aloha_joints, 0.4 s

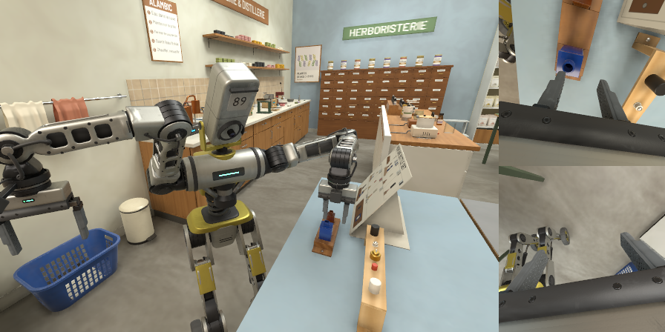R joints 139 -12 100 100 43 85 99, 306 -460 253, 0 0 -100, 0 -100 0, 110. L joints 132 72 -119 126 106 -92 1, 334 290 120, 0 0 -100, 76 65 0, 49. Torso joints 346. Base. Camera 855 -219 563, -87 35 -35, 38 92 -3
[2.301, 1.264, -2.085, 2.197, 1.848, -1.602, 0.020, 0.44, 2.427, -0.216, 1.748, 1.740, 0.743, 1.489, 1.731, 1.00, 0.346, 0.000, 0.000, 0.000]

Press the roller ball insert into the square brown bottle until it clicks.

[2.239, 1.076, -2.085, 1.771, 1.886, -1.598, -0.243, 0.30, 2.428, -0.216, 1.748, 1.738, 0.742, 1.490, 1.731, 1.00, 0.345, 0.000, 0.000, 0.000]
